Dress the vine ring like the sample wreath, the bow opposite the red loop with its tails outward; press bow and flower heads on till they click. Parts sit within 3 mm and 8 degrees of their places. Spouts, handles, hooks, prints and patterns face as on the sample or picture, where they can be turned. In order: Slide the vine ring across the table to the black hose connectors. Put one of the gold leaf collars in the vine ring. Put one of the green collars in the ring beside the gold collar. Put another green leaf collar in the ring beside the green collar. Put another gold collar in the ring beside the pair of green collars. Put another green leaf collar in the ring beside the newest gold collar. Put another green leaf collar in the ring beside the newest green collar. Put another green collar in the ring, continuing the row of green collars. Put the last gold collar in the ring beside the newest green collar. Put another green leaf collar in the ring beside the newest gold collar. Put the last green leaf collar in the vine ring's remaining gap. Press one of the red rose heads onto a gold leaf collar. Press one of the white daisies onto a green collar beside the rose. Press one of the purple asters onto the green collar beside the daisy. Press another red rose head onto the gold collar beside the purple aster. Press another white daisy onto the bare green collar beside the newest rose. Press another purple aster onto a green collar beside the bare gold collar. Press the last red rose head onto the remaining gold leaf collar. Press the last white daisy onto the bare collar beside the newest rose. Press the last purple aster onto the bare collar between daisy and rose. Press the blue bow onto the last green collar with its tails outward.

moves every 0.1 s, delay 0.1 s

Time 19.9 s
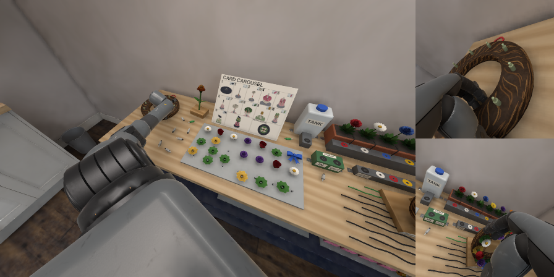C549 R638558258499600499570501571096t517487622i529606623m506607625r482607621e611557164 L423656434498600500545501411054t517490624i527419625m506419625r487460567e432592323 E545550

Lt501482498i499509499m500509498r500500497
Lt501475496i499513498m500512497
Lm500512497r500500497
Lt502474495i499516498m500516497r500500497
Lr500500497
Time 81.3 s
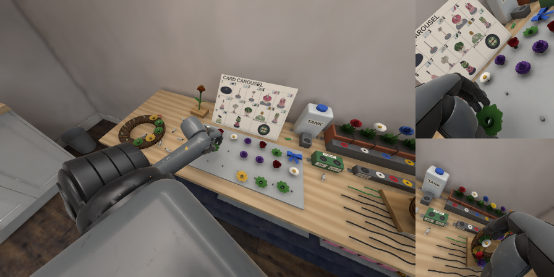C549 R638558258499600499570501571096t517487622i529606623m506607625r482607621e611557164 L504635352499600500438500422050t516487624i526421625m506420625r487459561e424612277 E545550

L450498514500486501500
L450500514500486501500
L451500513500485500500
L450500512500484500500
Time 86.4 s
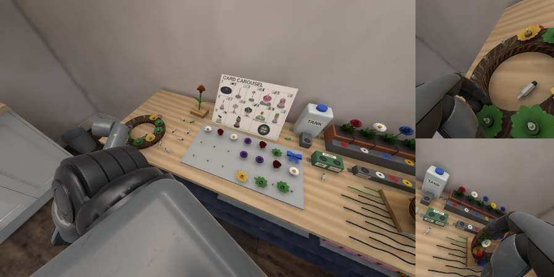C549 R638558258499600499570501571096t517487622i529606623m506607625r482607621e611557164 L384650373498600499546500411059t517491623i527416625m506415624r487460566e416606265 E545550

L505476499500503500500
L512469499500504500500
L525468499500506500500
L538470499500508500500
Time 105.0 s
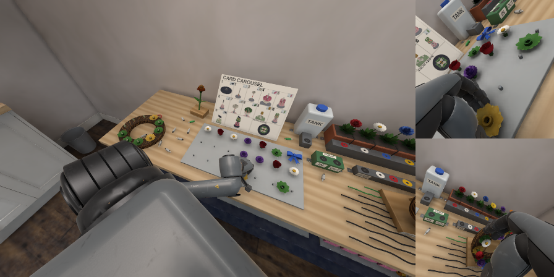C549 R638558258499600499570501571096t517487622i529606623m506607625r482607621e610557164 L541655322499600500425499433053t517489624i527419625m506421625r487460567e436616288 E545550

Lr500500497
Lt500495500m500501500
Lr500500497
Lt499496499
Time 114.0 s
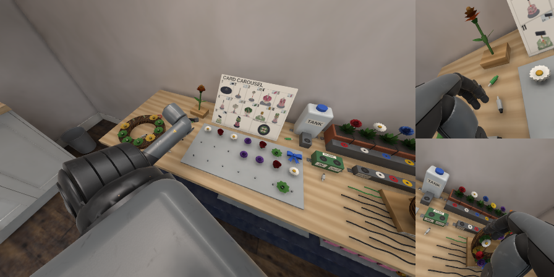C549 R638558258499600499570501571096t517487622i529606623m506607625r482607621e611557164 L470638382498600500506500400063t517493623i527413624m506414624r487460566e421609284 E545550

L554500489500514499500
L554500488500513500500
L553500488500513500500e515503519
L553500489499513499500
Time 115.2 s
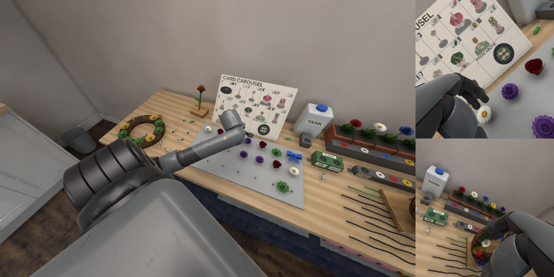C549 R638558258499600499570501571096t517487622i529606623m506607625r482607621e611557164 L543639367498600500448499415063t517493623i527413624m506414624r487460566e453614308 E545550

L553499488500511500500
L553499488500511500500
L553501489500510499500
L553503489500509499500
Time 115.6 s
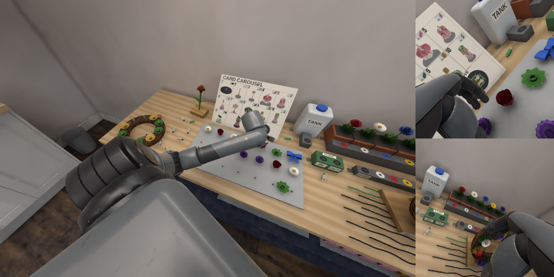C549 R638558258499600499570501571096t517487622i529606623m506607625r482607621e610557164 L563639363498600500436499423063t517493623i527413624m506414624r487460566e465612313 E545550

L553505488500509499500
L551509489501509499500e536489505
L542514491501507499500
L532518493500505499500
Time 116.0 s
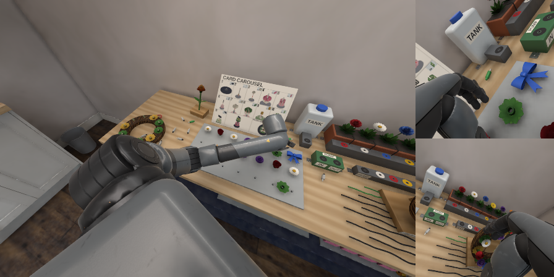C549 R638558258499600499570501571096t517487622i529606623m506607625r482607621e610557164 L586642359498600501426499432063t517493623i527413624m506414624r487460566e482609315 E545550

L518518496500503499500
L507515499500502499500
L501509500
hold
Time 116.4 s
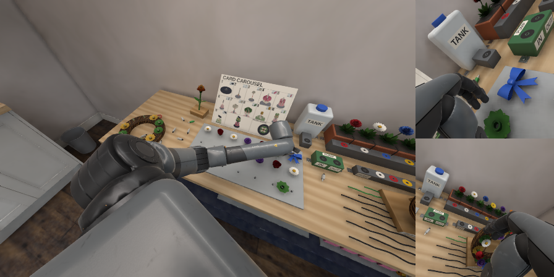C549 R638558258499600499570501571096t517487622i529606623m506607625r482607621e610557164 L593649357499600501423500436063t517493623i527413624m506414624r487460566e490607314 E545550

hold
hold
L500506500
L500512500
L500515500
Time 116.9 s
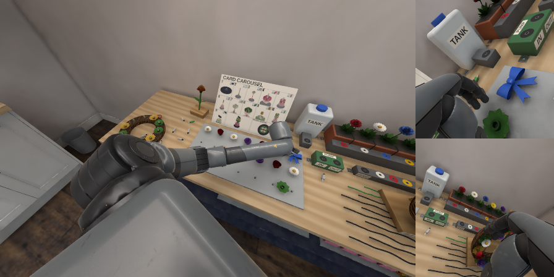C549 R638558258499600499570501571096t517487622i529606623m506607625r482607621e610557164 L593650357499600501423500436063t517493623i527413624m506414624r487460566e489607314 E545550

L500514500
L500508500
hold
hold
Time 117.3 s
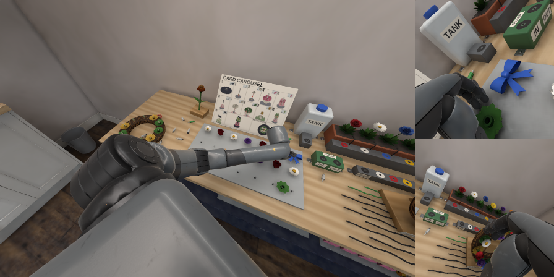C549 R638558258499600499570501571096t517487622i529606623m506607625r482607621e610557164 L593656357499600501423500436063t517493623i527413624m506414624r487460566e490608313 E545550

Lt500497500i500504500m500503500
Lt500494500i499506500m500508500
Li499506500m500505500
Lt500495500i499505500m500505500
Lt500501500i500505500m500501500
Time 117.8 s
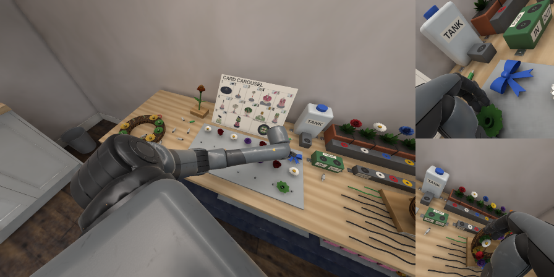C549 R638558258499600499570501571096t517487622i529606623m506607625r482607621e610557164 L593656357499600501423500436052t517488624i527420624m506419624r487460566e490608313 E545550

Lt500497500i500501500r500500499
Lm500501500r500500497
Lt501494500m500502500
Lt500496500i500502500r500500497
hold
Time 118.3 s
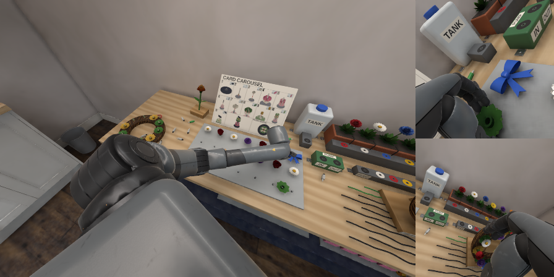C549 R638558258499600499570501571096t517487622i529606623m506607625r482607621e610557164 L593656357499600501423500436051t517488624i527420624m506420624r487459564e490608313 E545550

Lr500499498
L499499500
L499494500
L499487500
L497477501500498500500
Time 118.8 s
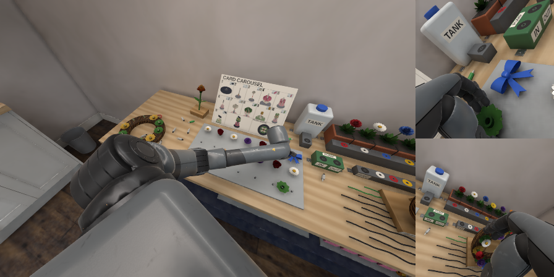C549 R638558258499600499570501571096t517487622i529606623m506607625r482607621e610557164 L593655357499600501423500436051t517487624i527420624m506420624r487459561e489608313 E545550

L491469502500497500500
L479466505500496500500
L467467509500495500500
L458475512500494500500
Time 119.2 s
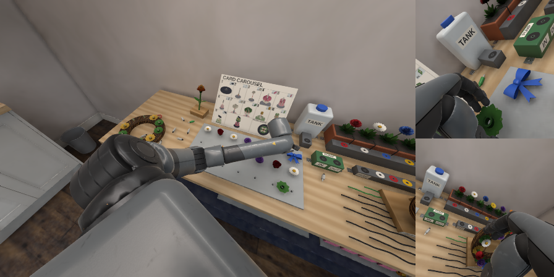C549 R638558258499600499570501571096t517487622i529606623m506607625r482607621e610557164 L589643358499600501426500433051t517487624i527421624m506420624r487458561e486608315 E545550

L453483513499494501500e465504504
L450491514499493501500
L449495515500493501500
L448499515500493501500
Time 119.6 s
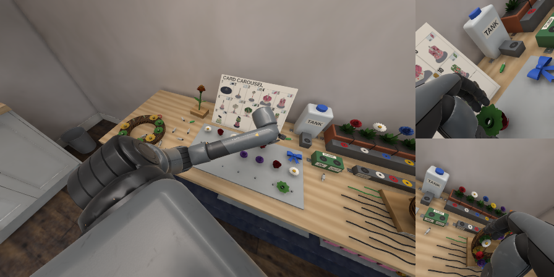C549 R638558258499600499570501571096t517487622i529606623m506607625r482607621e611557164 L569634363499600501433500426051t517487624i527421624m506420624r487458561e472610316 E545550

L448500514500492500500
L448501514500492500500
L449500514500492501500
L450500514500492501500
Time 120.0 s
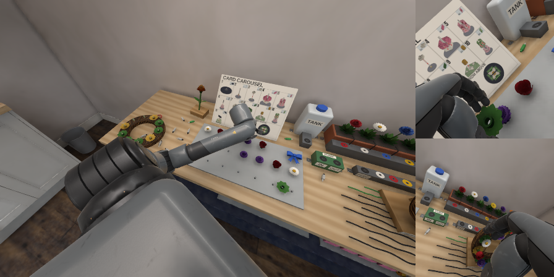C549 R638558258499600499570501571096t517487622i529606623m506607625r482607621e610557164 L547634369500600501442500419051t517487624i527421624m506420624r487458561e455612312 E545550

L450500515500492501500
L450500515500491500500
L450500514500491500500
L449500514499491501500e471494488
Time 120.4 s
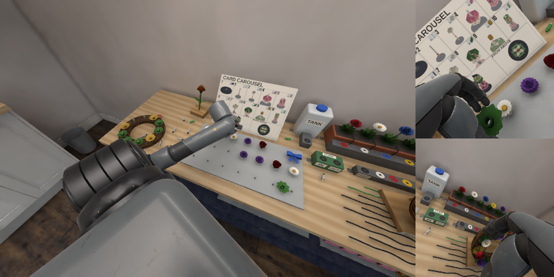C549 R638558258499600499570501571096t517487622i529606623m506607625r482607621e610557164 L525634376499600501453500412051t516487624i527421624m506420624r487458561e441611306 E545550

L448500514499491501500
L449500514500491500500
L450500514500491500500
L449500515500490501500
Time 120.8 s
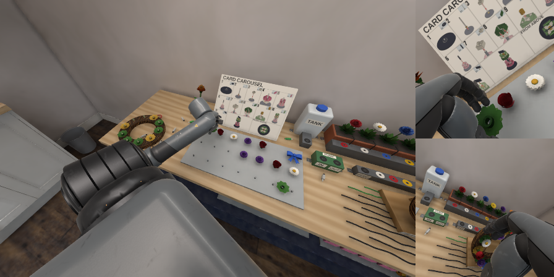C549 R638558258499600499570501571096t517487622i529606623m506607625r482607621e611557164 L499634382499600500466500406051t516487624i527421624m506420624r487458561e428608298 E545550

L450500515500490501500
L450500514500491500500
L450500514500491500500
L449500514500490501500
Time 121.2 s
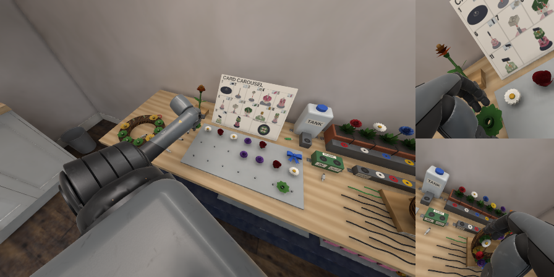C549 R638558258499600499570501571096t517487622i529606623m506607625r482607621e610557164 L477633388499600500480499402051t516487624i527421624m506420624r487458561e421606293 E545550

L449500514501491501500
L449500514501491500500
L449500514500491500500e489492496
L449500515500491501500
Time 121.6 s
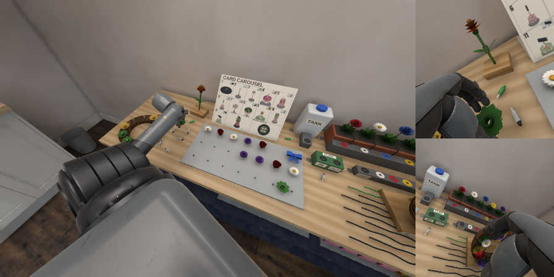C549 R638558258499600499570501571096t517487622i529606623m506607625r482607621e610557164 L455633394499600500494500400051t516487624i527421624m506420624r487458561e417604290 E545550

L450500515500491501500
L450500514500491500500
L449500514500492500500
L449500514500492500500
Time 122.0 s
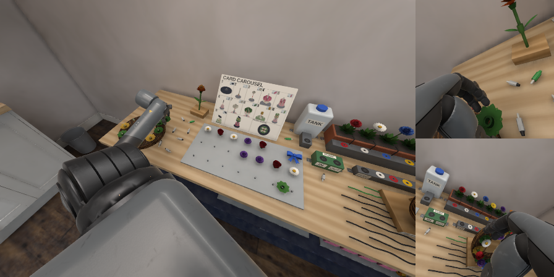C549 R638558258499600499570501571096t517487622i529606623m506607625r482607621e611557164 L435633400499600499506499400051t516487624i527421624m506420624r487458561e415602290 E545550

L450500514501492501500
L450499515501492501500
L449500514500493500500
L449500514500493500500
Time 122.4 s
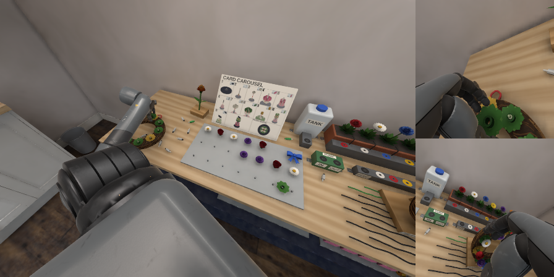C549 R638558258499600499570501571096t517487622i529606623m506607625r482607621e611557164 L413633406498600499517500401051t516487624i527421624m506420624r487458561e413598294 E545550

L450501514500493501500
L450501514501494501500
L451502514501494501500
L458504512501495501500
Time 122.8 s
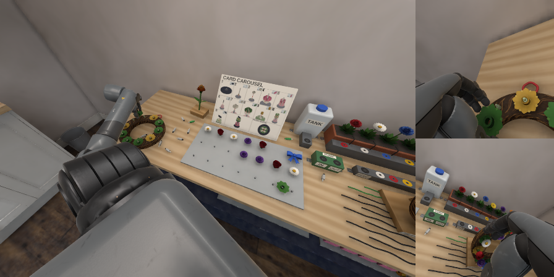C549 R638558258499600499570501571096t517487622i529606623m506607625r482607621e611557164 L391634412499600499527499404051t516487624i527421624m506420624r487458561e412593301 E545550

L466506510500496501500
L478507507500497500500
L488507504
L495505501
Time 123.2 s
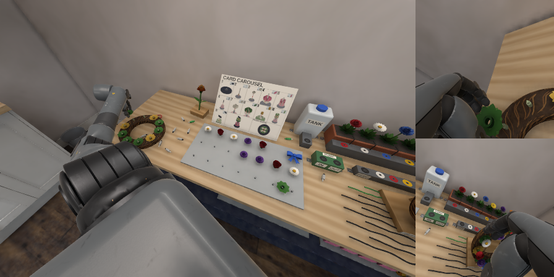C549 R638558258499600499570501571096t517487622i529606623m506607625r482607621e611557164 L375636416499600499533499406051t516487624i527421624m506420624r487458561e414588310 E545550

hold
hold
Lt501496500
hold
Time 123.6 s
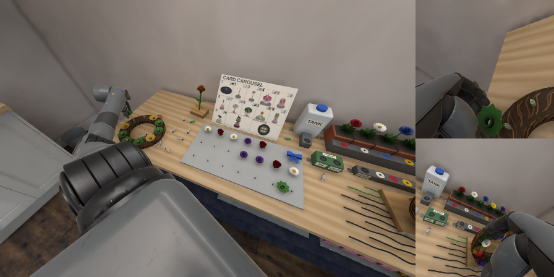C549 R638558258499600499570501571096t517487622i529606623m506607625r482607621e611557164 L374637416499600499533500406051t516487624i527421624m506420624r487458561e414587310 E545550

hold
L501500500
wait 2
L500500500
hold
L501503501
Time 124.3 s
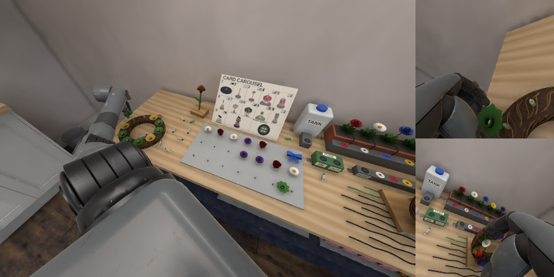C549 R638558258499600499570501571096t517487622i529606623m506607625r482607621e611557164 L375637416498600499533500406051t517487624i527420624m506420624r487458561e414588310 E545550

L504507502
L506513502500501500500
L506519502500502500500
L504520502
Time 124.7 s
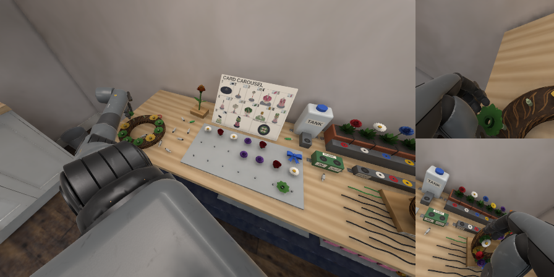C549 R638558258499600499570501571096t517487622i529606623m506607625r482607621e611557164 L376640417498600499532499405051t517487624i527420624m506420624r487458561e415589311 E545550

L502517501
L500514500
L500512500
L500508500t500498500i500501500m500501500
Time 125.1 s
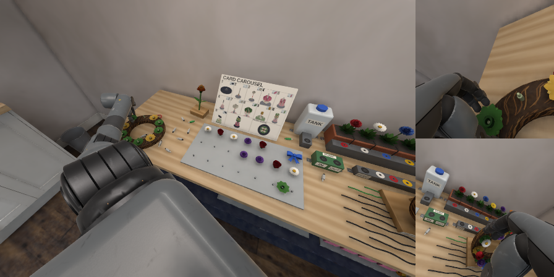C549 R638558258499600499570501571096t517487622i529606623m506607625r482607621e611557164 L377649417499600499531499405051t517487624i527420624m506420624r487458561e418590313 E545550

L500503500t500499500i500501500m500501500
Lt500501500i500499500m500499500
Lt500502500i500498500m500498500
Lt500503500i500497500m500497500
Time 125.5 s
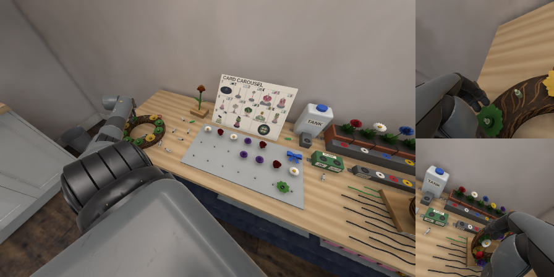C549 R638558258499600499570501571096t517487622i529606623m506607625r482607621e611557164 L377650417498600499531500405052t517489624i527420625m506419624r487458561e418590313 E545550

Lt500503500i500497500m500497500
Lt500502500i500497500r500501502
Lr500501504
Lm500499500r500501504
hold
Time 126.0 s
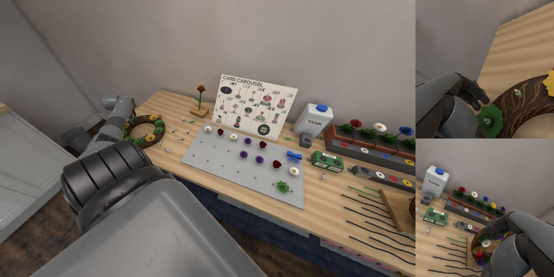C549 R638558258499600499570501571096t517487622i529606623m506607625r482607621e611557164 L377650417499600499531500405059t517491624i527416625m506416624r487459563e418590313 E545550

Lr500500502
hold
hold
L501494500
L503488499500501500500
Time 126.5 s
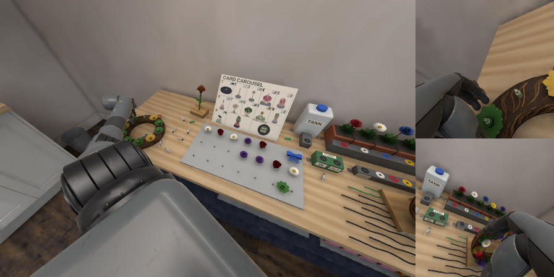C549 R638558258499600499570501571096t517487622i529606623m506607625r482607621e611557164 L377649417499600499531499405059t517491624i527416625m506416624r487460567e418590313 E545550

L511483494500502500500
L521481487500503500500e485507474
L533483481500504500500
L542489477500505500500
